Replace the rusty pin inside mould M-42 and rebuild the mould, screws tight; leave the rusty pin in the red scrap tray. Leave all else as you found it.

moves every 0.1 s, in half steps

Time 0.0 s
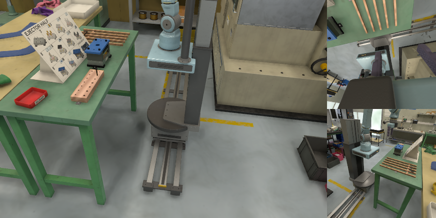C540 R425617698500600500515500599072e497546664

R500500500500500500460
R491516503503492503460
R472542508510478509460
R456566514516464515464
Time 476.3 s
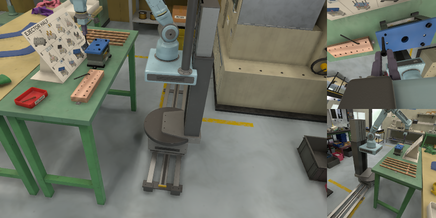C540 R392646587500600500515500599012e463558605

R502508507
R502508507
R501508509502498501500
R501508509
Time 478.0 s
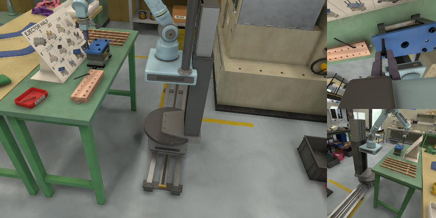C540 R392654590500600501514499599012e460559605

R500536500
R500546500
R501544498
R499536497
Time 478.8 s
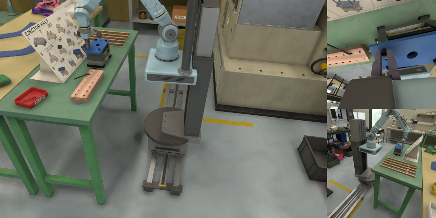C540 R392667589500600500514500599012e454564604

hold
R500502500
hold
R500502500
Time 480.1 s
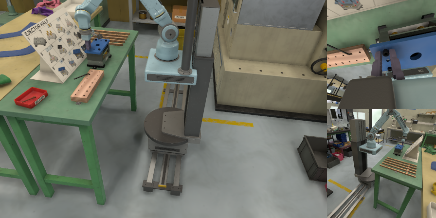C540 R394669588500600500514500599016e453564604

R512500513
R480500518
R461500513
R463500503
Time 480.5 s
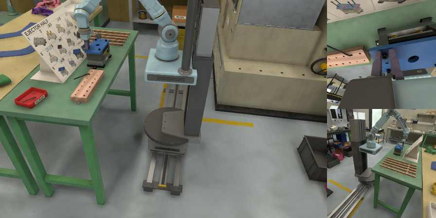C540 R390669589500600499514501599016e452565605

R485500488
R519498484
R540500492
R536500501
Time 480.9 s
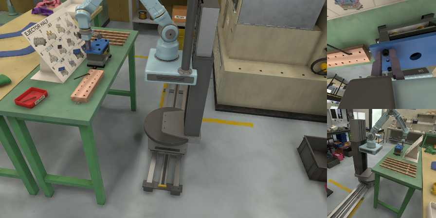C540 R394669588500600500514500599016e453564604

R512500513
R480500518
R461498513
R463498503
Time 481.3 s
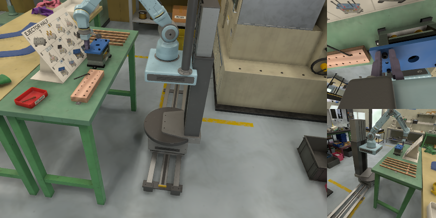C540 R390669589500600499514501599016e452565605

R485500490
R519500484
R538500489
R538500502
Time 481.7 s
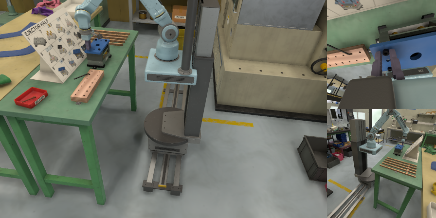C540 R394669588500600500514500599016e453564604

R512500513
R480500518
R459500512
R463500503
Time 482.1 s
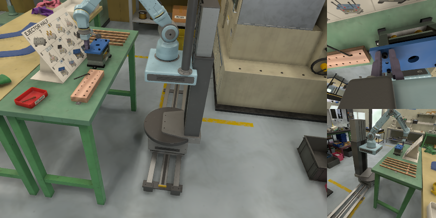C540 R390669589500600499514501599016e452565605

R487500489
R520498482
R538500491
R535500503
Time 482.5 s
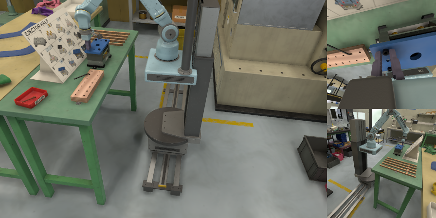C540 R394669588499600500514500599016e453564604

R512500513
R480500518
R461500513
R463500503
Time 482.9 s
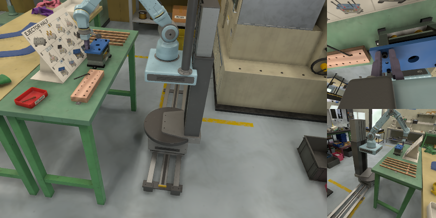C540 R390669589500600499514501599016e452565605

R487500491e491508496
R519498484e510494497
R538500489e522484498
R535500503
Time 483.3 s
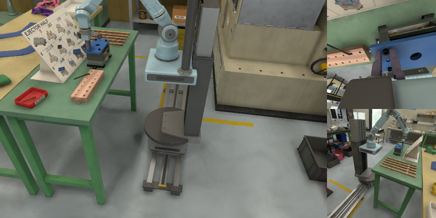C540 R394669588500600500514500599017e453564604

R514500514
R480500518
R459500512
R463498503
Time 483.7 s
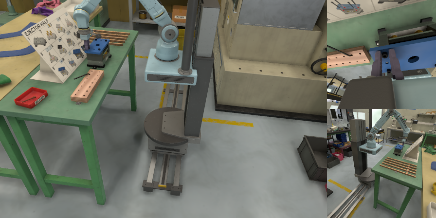C540 R390669590500600499514501599016e452565605

R487498489
R520500482
R538502489
R535502503
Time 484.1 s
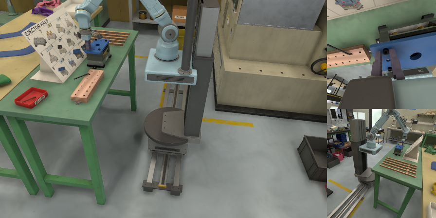C540 R394669588500600500514500599016e453564604

R514502514
R482500519
R461500513
R456500502
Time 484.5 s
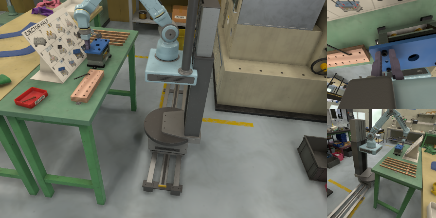C540 R391669589501600499514501599016e452565605

R478502491
R508498490
R522500500
R518500503
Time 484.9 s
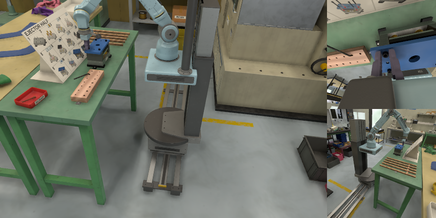C540 R392669589500600500514500599016e452565605

hold
hold
R500478494
R503458482500494500500
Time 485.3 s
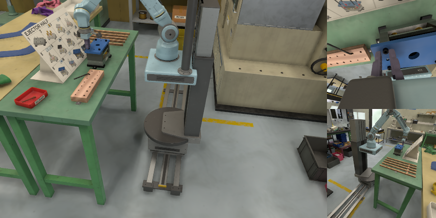C540 R392666588500600500513500599016e454564605

R506464462500478500500
R510486442502462501500
R512496425503452499500
R513496417501450498500
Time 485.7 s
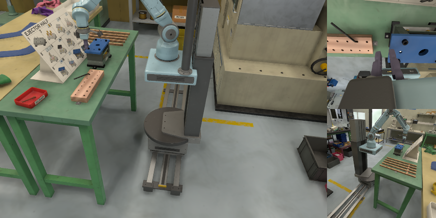C540 R395662574500600501484499599016e456563601

R511496414500448500500
R511494414500448500500
R513498421500448500500
R511506431500452500500
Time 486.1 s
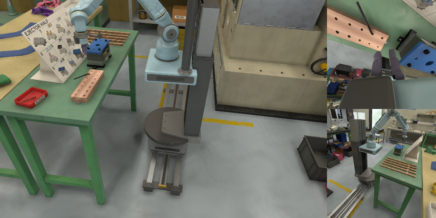C540 R397662556500600501447499585016e454565595

R510518442500460500500
R507534453500472500500
R504560467500484500500
R503580480
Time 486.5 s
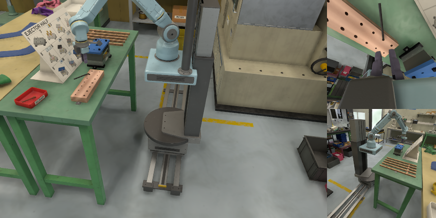C540 R399672547500600501432499574016e450570590

R501578492
R501560498
R499532502
hold
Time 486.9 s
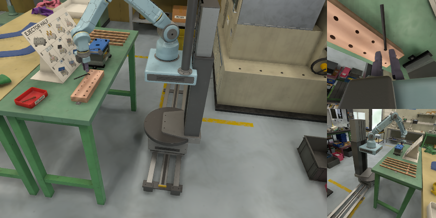C540 R399683547500600501432499574016e445576586

hold
hold
R496518499503512493500
R492534499507520488500
R494538500506514490500
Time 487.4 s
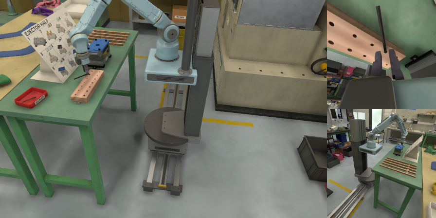C540 R398686547505600503438500579016e442580584

R499528502
R499516504
R496506505
hold
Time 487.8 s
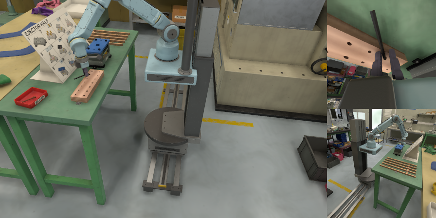C540 R397690547507600504440501580016e440583584

hold
R500500500500500500484
hold
R499500502
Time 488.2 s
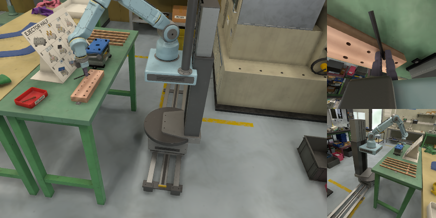C540 R397690548507600504440501580006e440583584

hold
hold
hold
hold
hold
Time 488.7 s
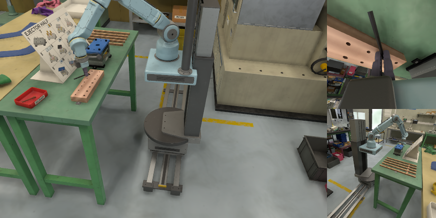C540 R397690548507600504440501580005e440583584

R502490501495500507500
R502478501491500514500
R502454501
R499434502499500504500
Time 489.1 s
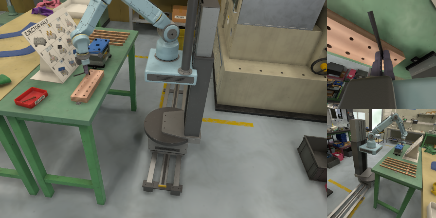C540 R397685548501600500440501580005e443578586

R499414502
R499402502
R500400506
R498404516
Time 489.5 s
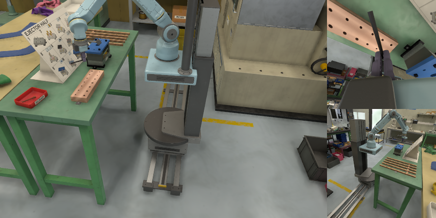C540 R397664549500600500440500580005e452569591

R493430547497492503500
R485460578493484506500
R484486597491480507500
R485500601490480509500
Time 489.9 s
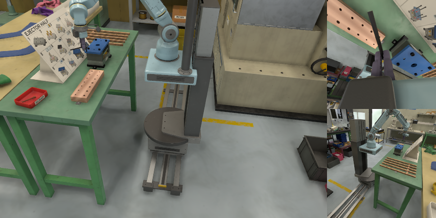C540 R394654563496600495432501574005e457562602

R483506601492480510500
R482506596493482508500
R488506577495486507500
R491504557496490505500
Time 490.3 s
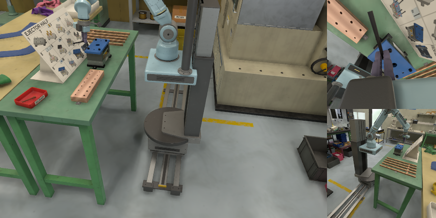C540 R391655584491599489423500564005e459559615

R497500529
R498500510499498502500
hold
R500500500
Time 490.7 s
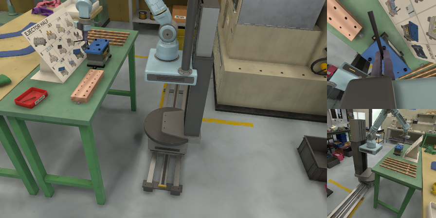C540 R391656587490599487421500562005e459559618

R500502500
R498512499499500497500
R499522497499498497500
R498522499
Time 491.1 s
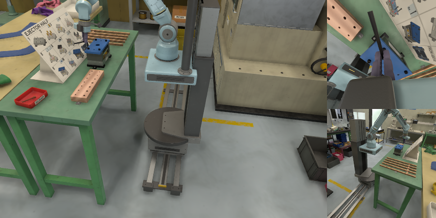C540 R390659587491599487421501561005e458560618

R501518498
R500512500
R500508500
hold
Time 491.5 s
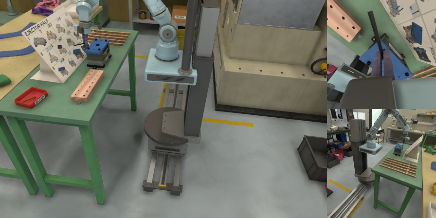C540 R391661587491599487421501561005e456561618

hold
R499504502
R501502503500504500500
R502502505
R504502506
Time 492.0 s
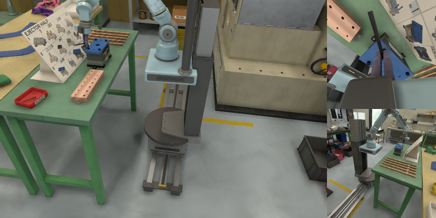C540 R391661588491599487422501562005e457561618

R500502504500508500500
R499504502501520498500
R497504501501524496500
R497504501504522495500
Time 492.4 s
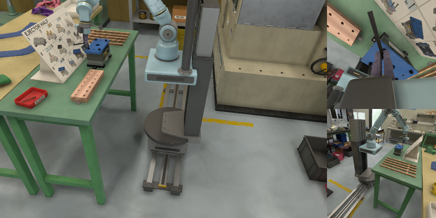C540 R390661588490599489431501572005e457561616

R497504501505518491500
R498504499507518492500
R497506501507518492500
R498506499506518490500
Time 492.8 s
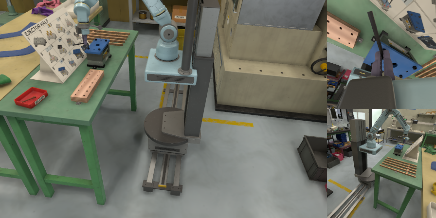C540 R390661588495600495441501581005e455562613

R496504500506518490500
R496504499505518491500
R497504501505522493500
R497504501501528496500
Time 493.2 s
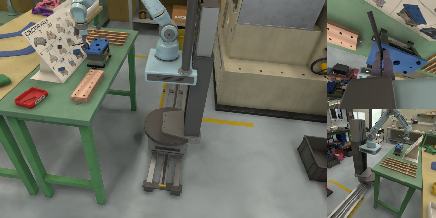C540 R389661588501600499455501589005e453564610

R497504501500532500500
R499502504500534500500
R499500504500534500500
R499502504498536499500
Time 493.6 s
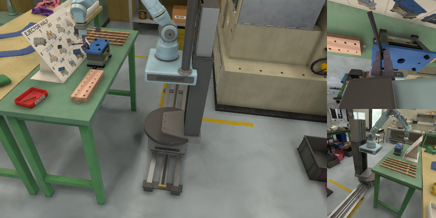C540 R388662589500600499478501598005e453564608

R499504504498536499500
R499506504500536500500
R499506504500536500500
R499506504500538500500
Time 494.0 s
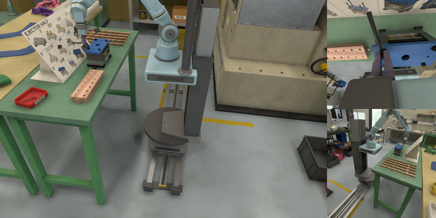C540 R388662590499600499503501600005e454564606

R499504504500532500500
R499504502500524500500
R499504502498518499500
R499504502498516499500
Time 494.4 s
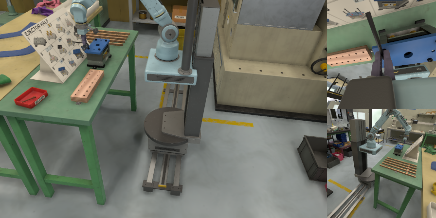C540 R388662591499600498517502598005e454564605

R499504502500516500500
R499504502500516500500
R499504502500516500500
R501504503500516500500
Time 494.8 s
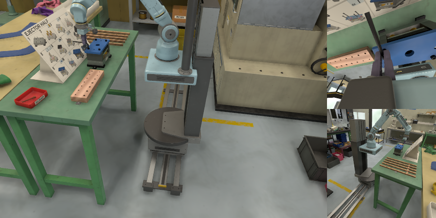C540 R388662591499600499525502597005e454563605

R501504503500516500500
R501504503501516498500
R501504503501518498500
R501504503500518500500
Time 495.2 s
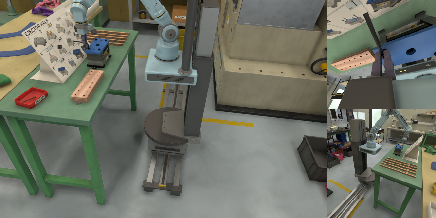C540 R388662591499600499534501594006e454563604

R501504503500516500500
R501504503501516498500
R500504504499518497500
R502504505498518499500
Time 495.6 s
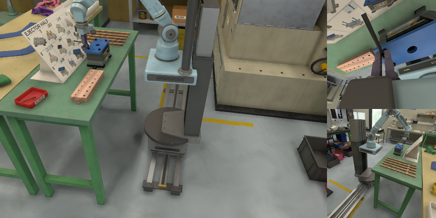C540 R388662591499600498542502591006e454563603

R502504505500516500500
R502506505501516498500
R502506505501518498500
R502504505501518498500
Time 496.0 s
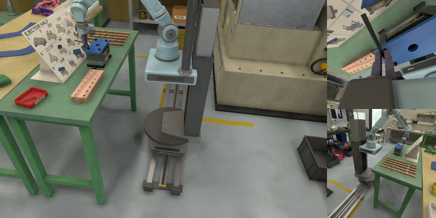C540 R388662592499600499550502587007e455563603

R502504505501516498500
R502504505501518498500
R504504506500518500500
R504504506500518500500
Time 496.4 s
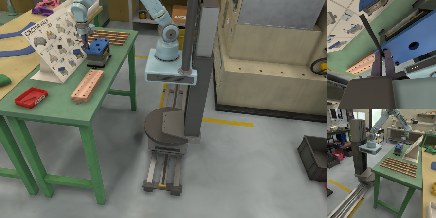C540 R388662592498600499557502582007e455563602

R504504506501518498500
R504506506501518498500
R504504506501518498500
R504504506499518497500
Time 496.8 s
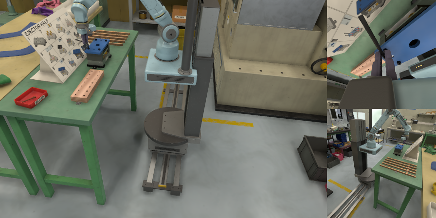C540 R388662592498600499564502577008e456563601

R504504506500518496500
R504504506501518496500
R504506506501518498500
R506504507501518498500
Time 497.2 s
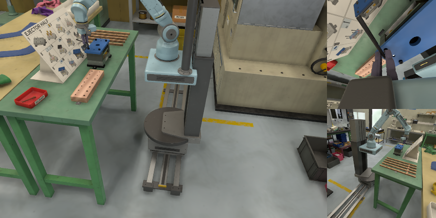C540 R388662592498600499570502571008e456563601

R506504507501518498500
R506506507501518498500
R506504507499518497500
R506506507500518496500
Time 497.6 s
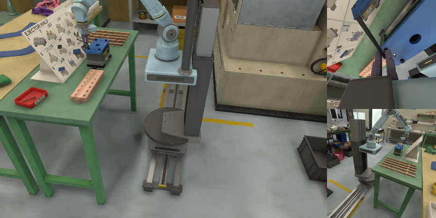C540 R388662593498600499576503565009e456563600

R508506507501520496500
R508504507501520498500
R508504507499518497500
R508506507500518496500
